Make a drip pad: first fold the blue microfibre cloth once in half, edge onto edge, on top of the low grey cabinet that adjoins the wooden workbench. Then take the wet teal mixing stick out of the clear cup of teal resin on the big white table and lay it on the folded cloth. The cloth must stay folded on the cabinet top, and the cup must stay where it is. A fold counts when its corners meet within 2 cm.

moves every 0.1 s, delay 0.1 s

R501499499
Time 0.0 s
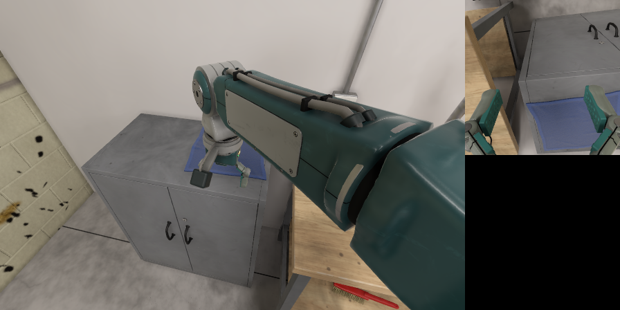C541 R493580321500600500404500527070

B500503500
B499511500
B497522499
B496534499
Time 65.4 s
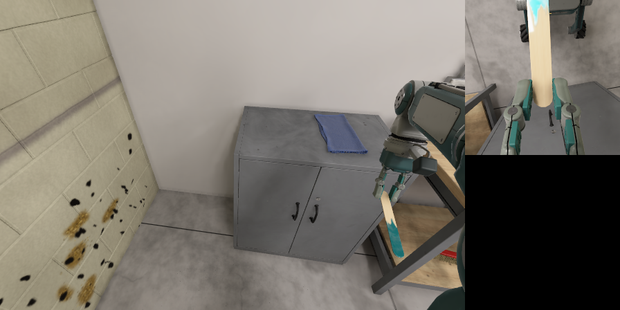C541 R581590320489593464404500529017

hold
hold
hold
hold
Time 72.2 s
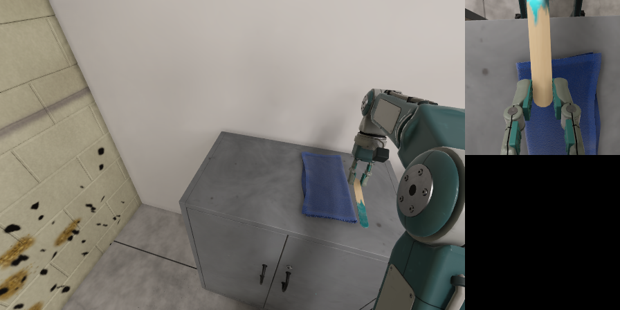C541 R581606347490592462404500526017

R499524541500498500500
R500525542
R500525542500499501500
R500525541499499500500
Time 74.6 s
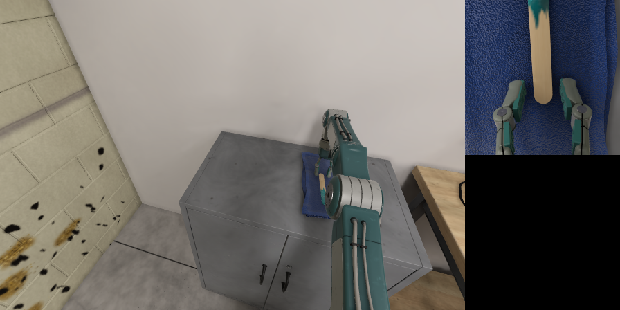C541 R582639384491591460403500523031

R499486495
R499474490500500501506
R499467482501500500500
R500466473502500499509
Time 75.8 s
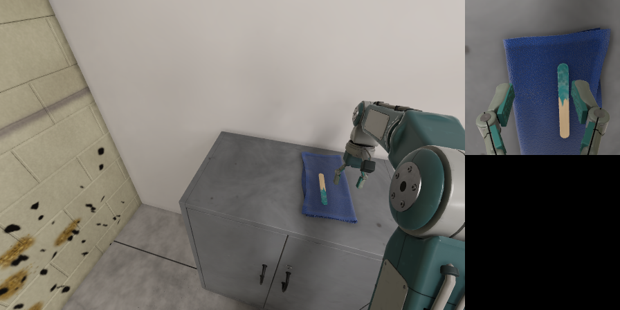C541 R582612345493596474403500525051

R501479454505501498500
R501480456505501499500
R501484462504500499500
R501487470503500499500
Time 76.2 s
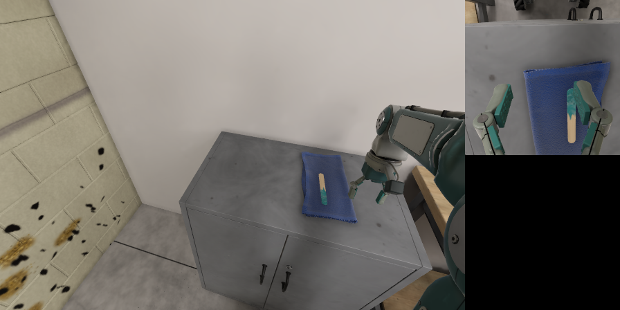C541 R582605327495598482403500525054

R501491481
R501495492501500500503
hold
R500499499
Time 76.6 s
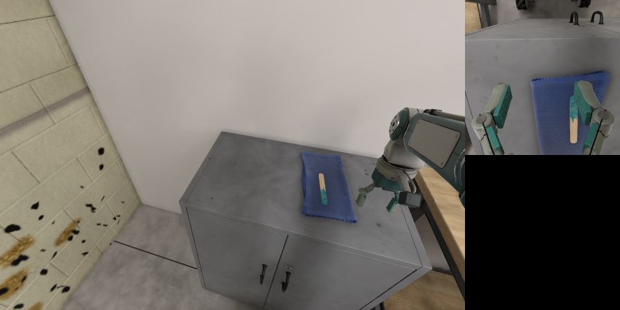C541 R582603322496599484403500525057

hold
hold
hold
hold
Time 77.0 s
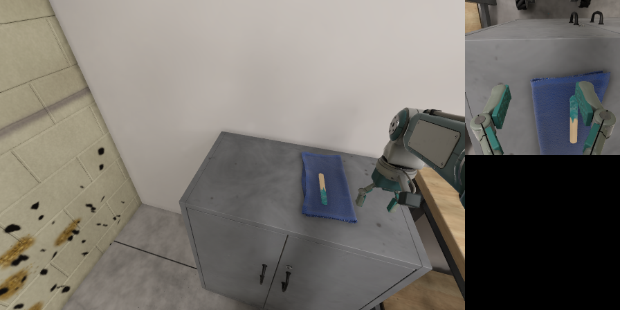C541 R582603322496599484403500526057

hold
R500498500
hold
hold
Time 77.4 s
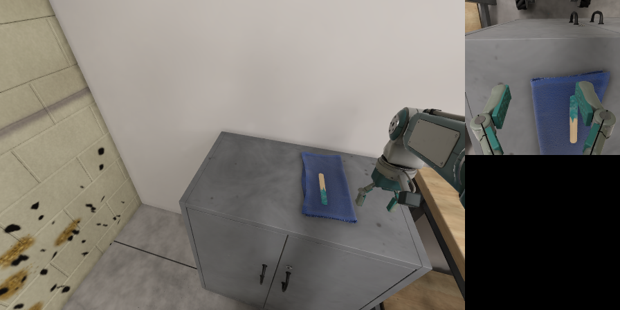C541 R582603322496599484403500526057

R500499499
hold
hold
hold
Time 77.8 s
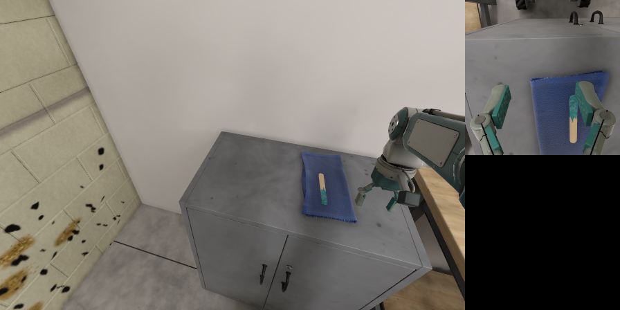C541 R582603322496599484403500526057

hold
hold
hold
hold
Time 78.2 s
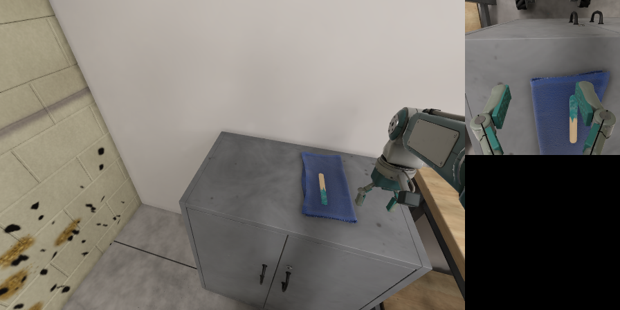C541 R582603322496599484403500526057

hold
hold
hold
hold
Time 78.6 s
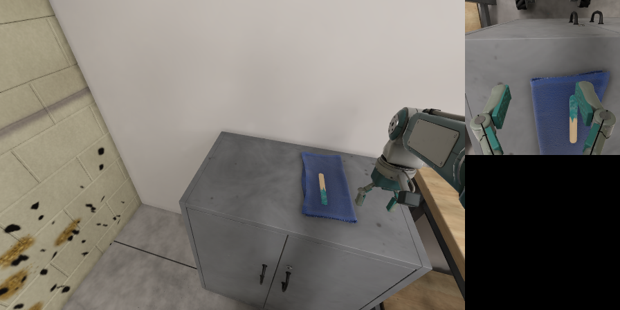C541 R582603322496599484403500526057

hold
hold
hold
hold
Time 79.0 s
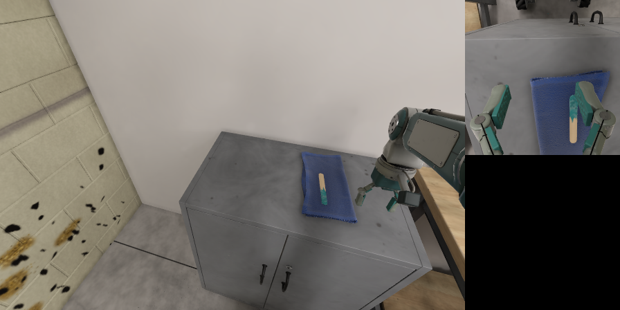C541 R582603322496599484403500526057

hold
hold
hold
hold
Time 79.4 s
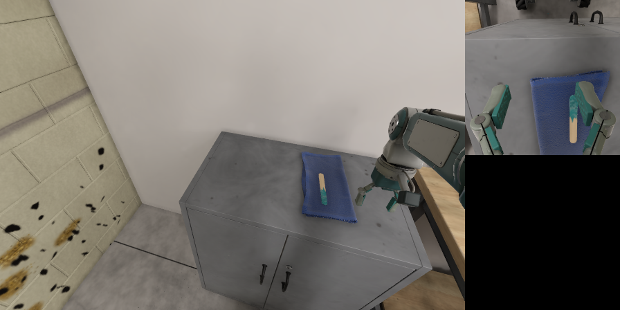C541 R582603322496599484403500526057

hold
hold
hold
hold
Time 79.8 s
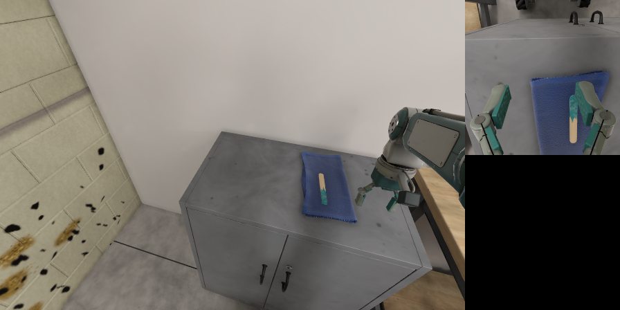C541 R582603322496599484403500526057

hold
hold
hold
hold
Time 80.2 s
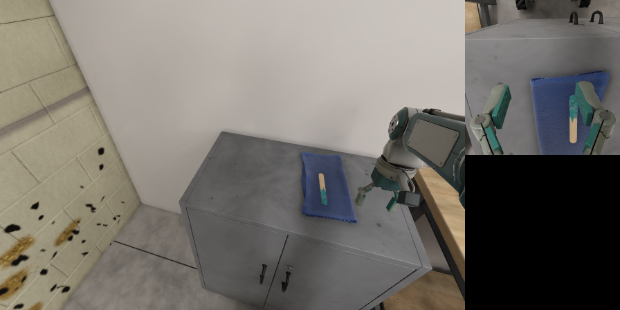C541 R582603322496599484403500526057

hold
hold
hold
hold
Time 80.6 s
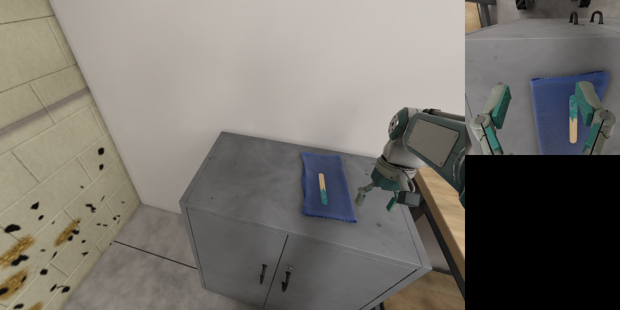C541 R582603322496599484403500526057

hold
hold
hold
hold
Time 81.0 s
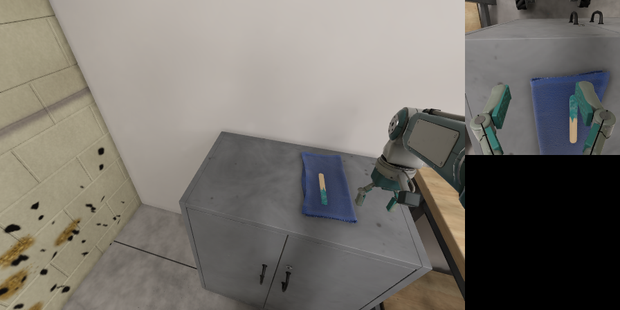C541 R582603322496599484403500526057

hold
hold
hold
hold
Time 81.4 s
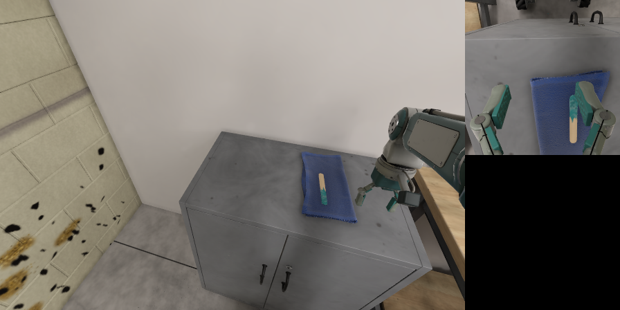C541 R582603322496599484403500526057

hold
hold
hold
hold
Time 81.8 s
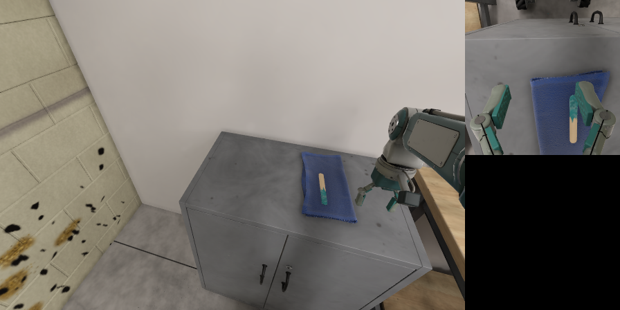C541 R582603322496599484403500526057

done
